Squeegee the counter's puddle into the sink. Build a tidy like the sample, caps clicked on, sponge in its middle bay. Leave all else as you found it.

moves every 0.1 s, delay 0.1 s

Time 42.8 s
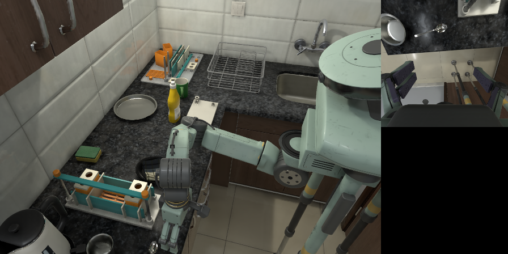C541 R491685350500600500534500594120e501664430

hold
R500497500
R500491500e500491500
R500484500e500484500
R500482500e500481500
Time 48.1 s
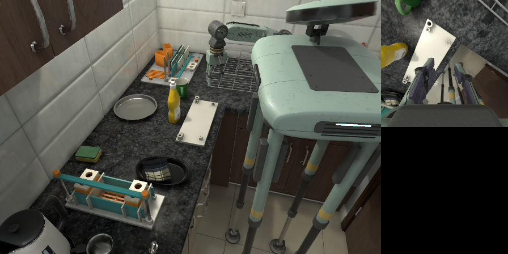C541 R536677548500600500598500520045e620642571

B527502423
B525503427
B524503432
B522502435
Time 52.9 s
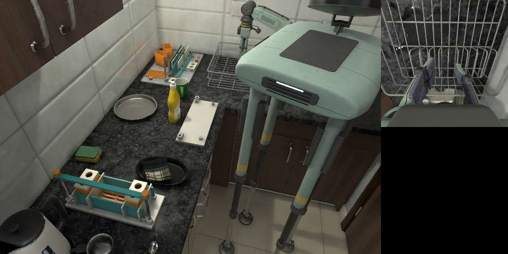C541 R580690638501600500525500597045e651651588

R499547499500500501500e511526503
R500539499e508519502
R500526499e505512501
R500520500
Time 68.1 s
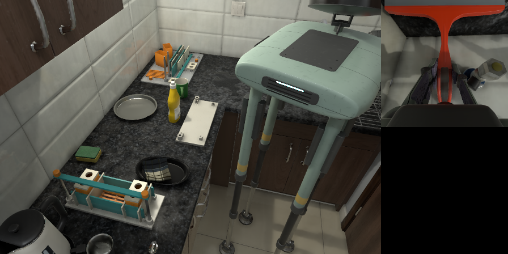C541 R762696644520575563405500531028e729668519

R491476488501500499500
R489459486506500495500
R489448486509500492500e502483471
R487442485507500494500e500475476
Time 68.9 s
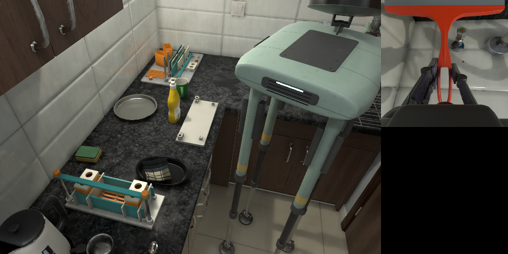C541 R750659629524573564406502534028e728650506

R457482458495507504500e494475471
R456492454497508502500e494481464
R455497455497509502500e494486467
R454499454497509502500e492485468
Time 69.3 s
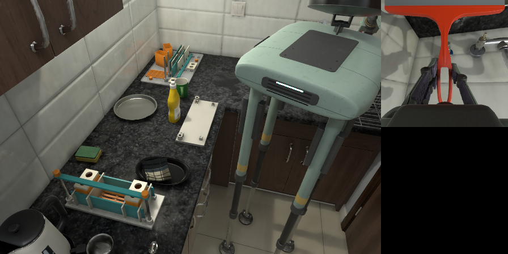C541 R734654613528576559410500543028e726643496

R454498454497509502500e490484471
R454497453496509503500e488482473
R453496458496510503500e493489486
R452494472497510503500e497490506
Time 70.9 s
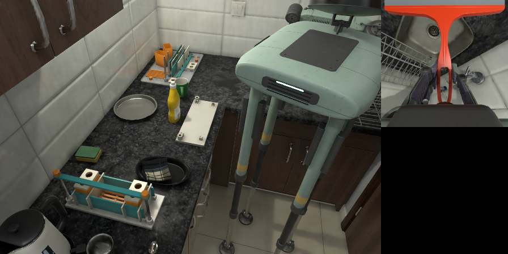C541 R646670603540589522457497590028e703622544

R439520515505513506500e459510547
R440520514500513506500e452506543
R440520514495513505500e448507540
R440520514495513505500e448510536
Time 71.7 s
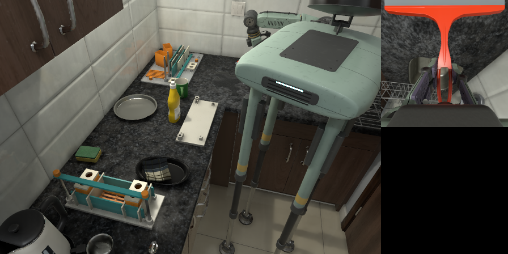C541 R594687616534594505497496600028e657632580

R440521515499513505500e445519515
R441520515499512506500e445516510
R441521515499512506500e445518506
R446522514500512505500e449521503
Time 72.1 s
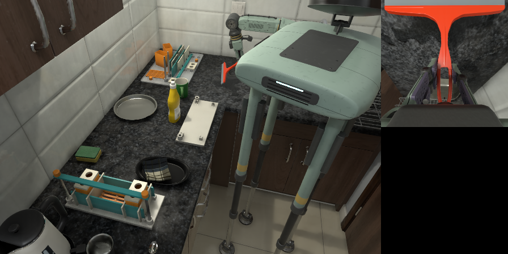C541 R572694621529596498514498599028e639637584

R455523512500510504500e457521500
R469521508500507504500
R483518505
R494513504501501502500
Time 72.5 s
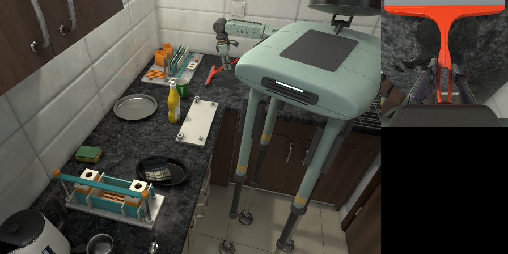C541 R555704625524597493526500596028e620647585

R498509502
R500505501
R500503500
hold
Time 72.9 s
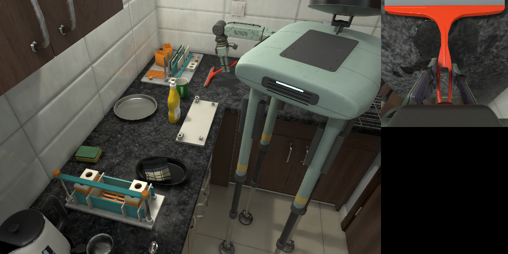C541 R555707625523597494527500596028e620648586

R500502500
hold
hold
hold
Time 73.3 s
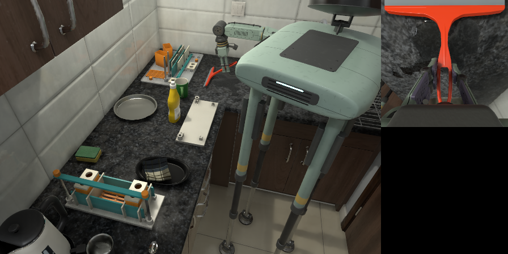C541 R555707625523597494527500596028e620648586

hold
R503502499
R514502496
R526501491
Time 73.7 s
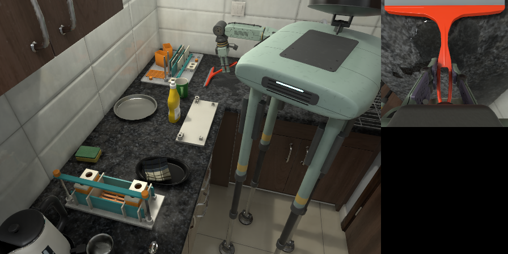C541 R555707625522597494527500596028e621648586

R536500488
R538500487
R539501487
R539501487
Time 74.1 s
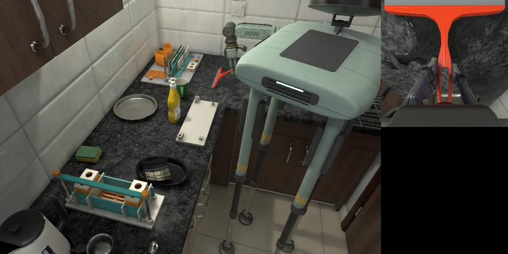C541 R571707619522597495527499596028e641646587

R540501488
R540501488
R540500488
R539500489
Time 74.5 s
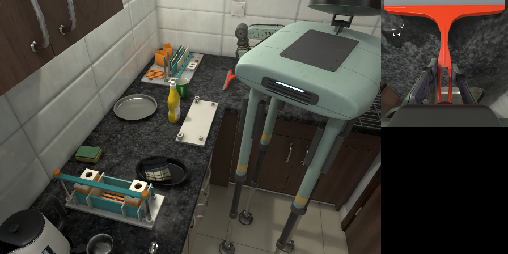C541 R587707614522597495526499596028e658645585

R540501490
R539501491
R540501492
R540501492499499498500
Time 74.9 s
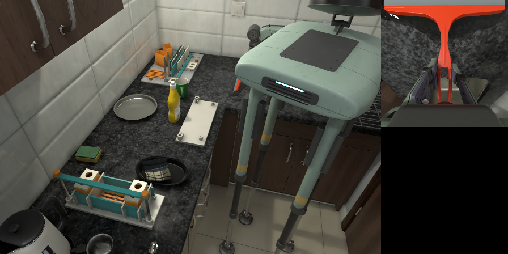C541 R601707611522597494526500596028e670645582

R539501493
R540501494
R541501495500499498500
R541501495
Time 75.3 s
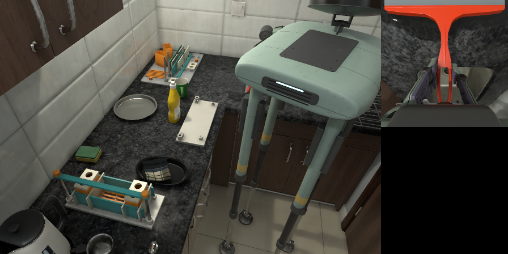C541 R617707608522597494525500597028e684645575

R541501495499498498500
R541501496
R542501496
R541501496500499498500
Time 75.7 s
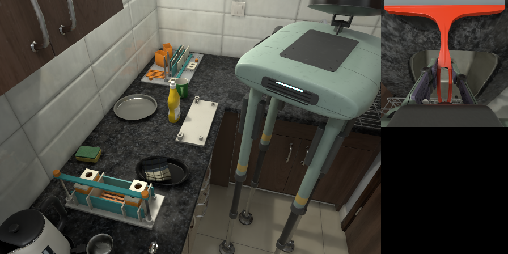C541 R634707606522597495523500597028e698647566

R541501496
R540501496500498498500
R541501496
R541501496
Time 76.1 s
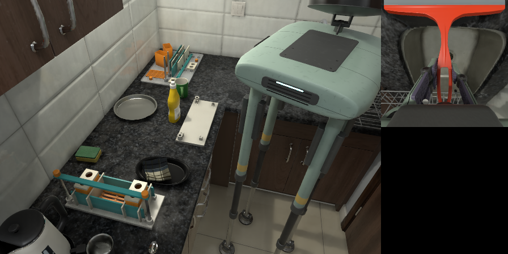C541 R653707604522597496521500598028e711649552

R541501496499499498500
R541501496499498498500
R537501496
R531500497500499499500
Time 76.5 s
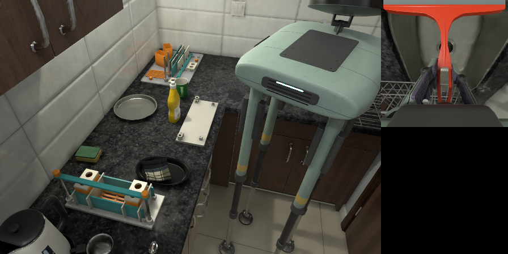C541 R669708602524597495519500598028e719651541

R518499498
R507499500
hold
hold
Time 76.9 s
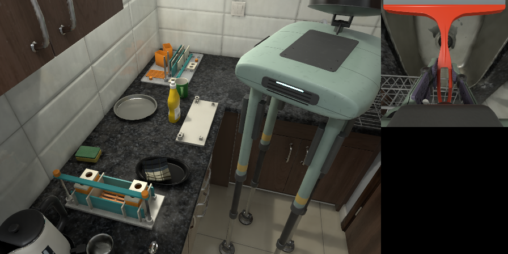C541 R674708601524597495519500598028e720651538

hold
hold
hold
R499488500e496478496
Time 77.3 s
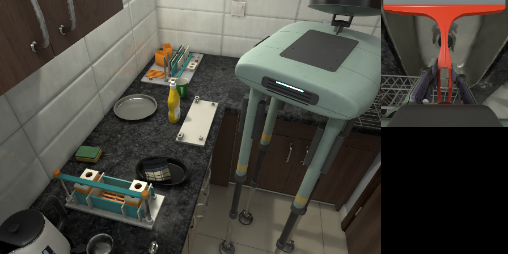C541 R673707601524597495519500598028e720651538

R495476499e492466496
R477475498500497500500e488471506
R458485497500495500500
R444494496500493499500
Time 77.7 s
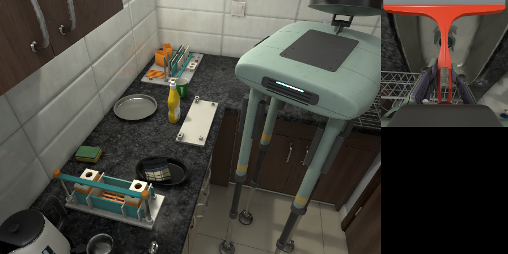C541 R668700601524597496517500599028e718642538

R438498495500493500500
R436500495500492500500e469493539
R436500495500492500500e465491538
R437500495500492500500e462498540
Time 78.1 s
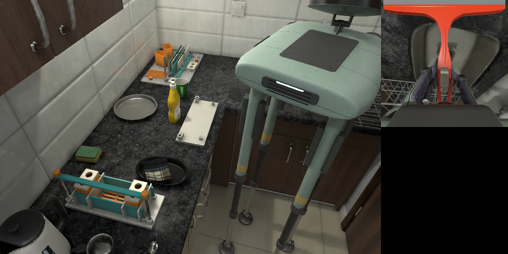C541 R642699599526597499506500600028e707639552

R438500495500493501500e460505540
R437500495500493501500e456502537
R438500495500492500500
R438500495500492500500
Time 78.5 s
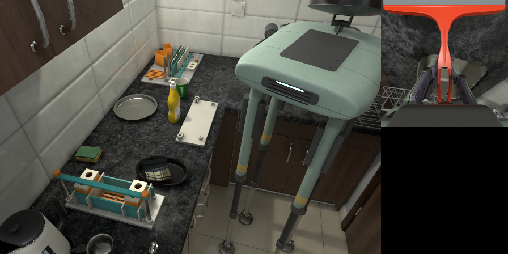C541 R613699597526596502494500600028e685638572

R437500495500492500500
R436501495500492500500e443499523
R438502495500493501500e443500518
R443505495500493501500e448503514
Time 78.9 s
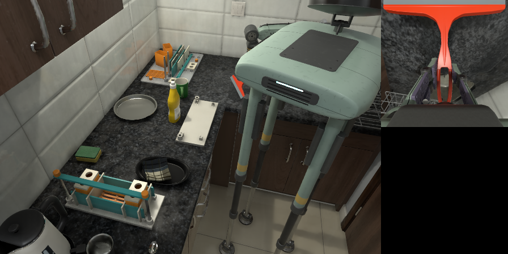C541 R591699595527596504484500599028e667638580

R451509496500494501500e454507511
R467514498500496500500e468508507
R481516500501498501500
R492514500
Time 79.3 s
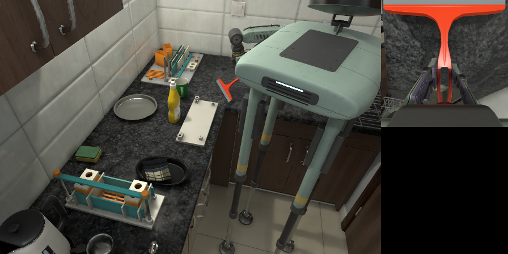C541 R573703593527596506478501597028e648640585

R498509500500499501500
R501505500
R501504501
hold
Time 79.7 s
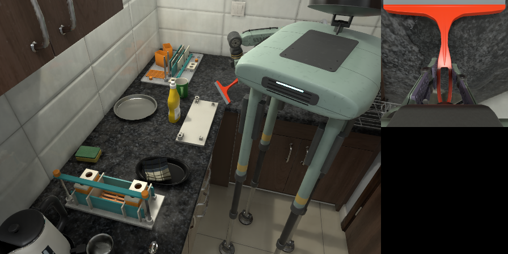C541 R572707593525597506477500597028e646642586

hold
hold
R500502500
hold
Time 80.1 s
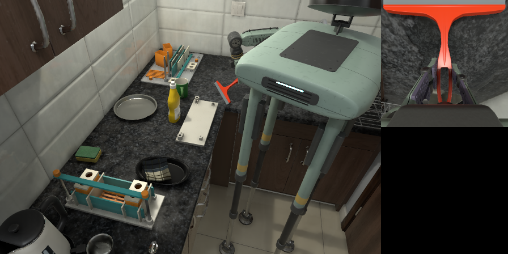C541 R572707594525597506477500597028e647643586

R507502499
R519501499500498498500
R531501499500496498500
R537501500500495498500
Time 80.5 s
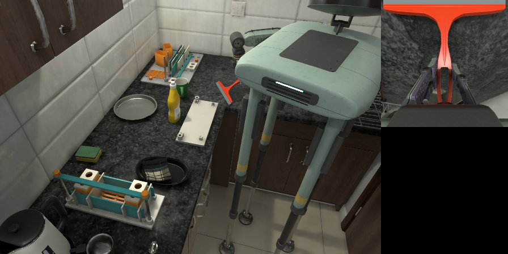C541 R578707593524597507474499597028e653643585

R539501501500495498500
R541501503500496498500
R540501505500496498500
R539501506500497498500
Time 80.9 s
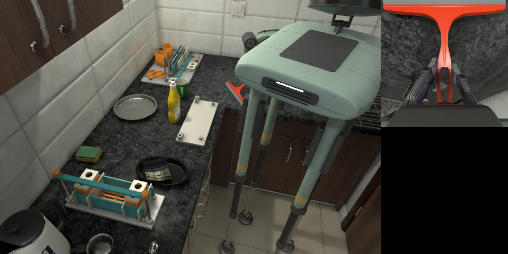C541 R592707594523597508469499595028e665643583

R539501507500497498500
R539501508
R539501509500498498500
R539501509
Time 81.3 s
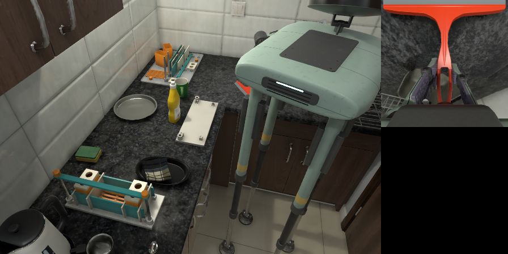C541 R607707597523597509466500594028e680645577

R540500509
R539500509501499498500
R540501508
R539501508
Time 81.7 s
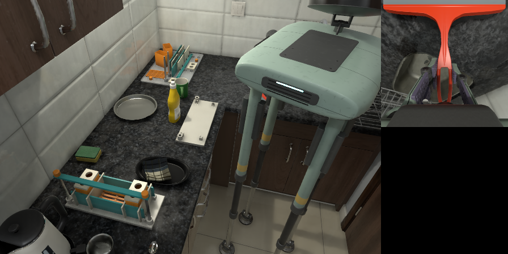C541 R623707600523597509465500594028e693647569

R539501507
R539501507
R540501506
R539500504501501498500
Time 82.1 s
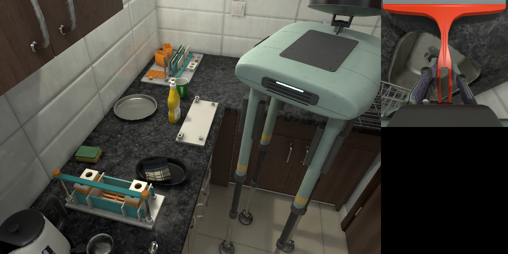C541 R640707603523597509465500594028e707650557

R539501503500502498500
R539501502500502498500
R540501501500502498500
R539500500501502498500
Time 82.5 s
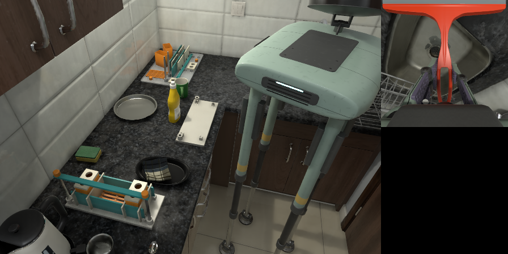C541 R654707604523597509467500594028e714651549

R537501500500502498500
R534501500500502498500
R525501499500502498500
R513500499
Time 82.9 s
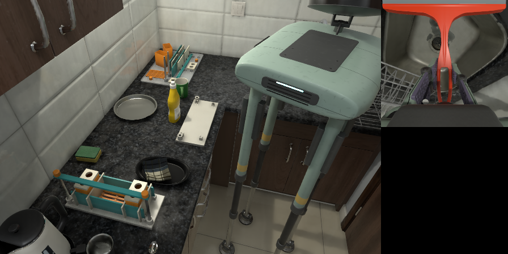C541 R669707604524597508469499595028e720654539

R503500500
hold
hold
hold
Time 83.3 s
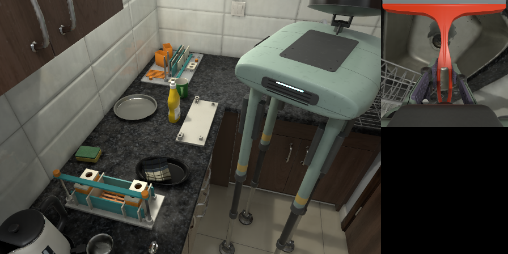C541 R671707604525597508470500595028e721654537

hold
hold
R499488500e495476498
R495476502500501499500e491465500
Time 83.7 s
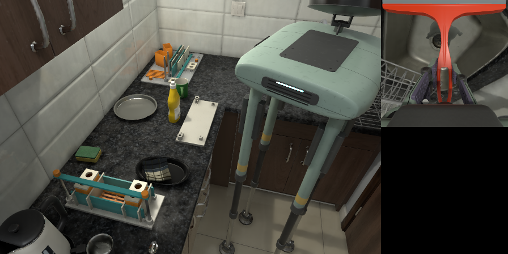C541 R671707604525597508470500595028e721654537

R476475507500506500500e482469518
R457486513500511500500e473484539
R443495518500514500500e463488551
R440499519500514500500e459492551
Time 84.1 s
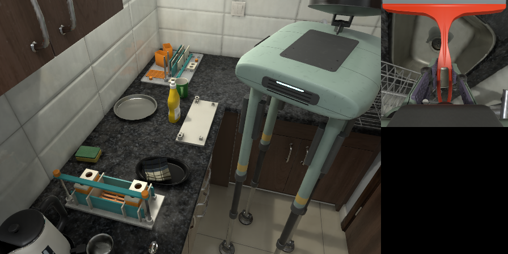C541 R659699607527596505480500598028e714642544

R438500518500515500500e454496551
R437500519500515500500e451497547
R438501519500515501500e450499541
R439501519501515501500e447501537
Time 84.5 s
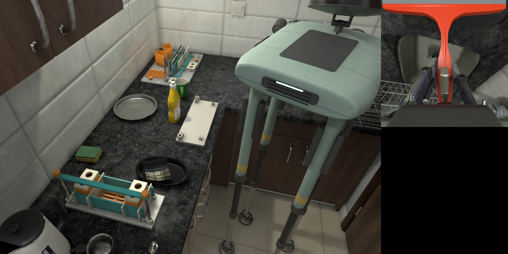C541 R630699616528596498504501600028e690640569

R438501519501515500500e445503533
R438501519501514500500e443505529
R439501519501514501500e441506525
R438502519501515501500e438508521
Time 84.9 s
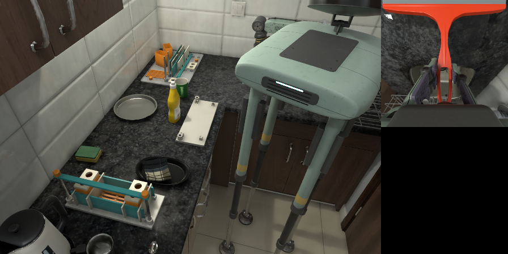C541 R608699623527596493523500597028e672641579

R438502519501515501500e437509516
R439503519501515500500e433512512
R443506518501514500500e435514507
R451510515501512500500e443515502
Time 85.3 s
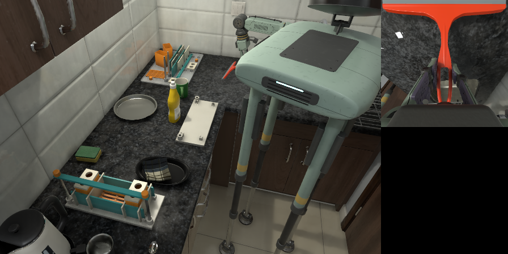C541 R582700631525596487544500590028e645644587

R467514511501508501500e461515501
R482517507501504501500e479512501
R494515504
R499509502
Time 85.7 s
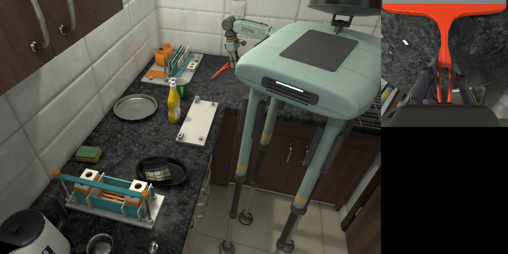C541 R570706634524596486552500585028e626650587

R501506501
R501506501
hold
hold
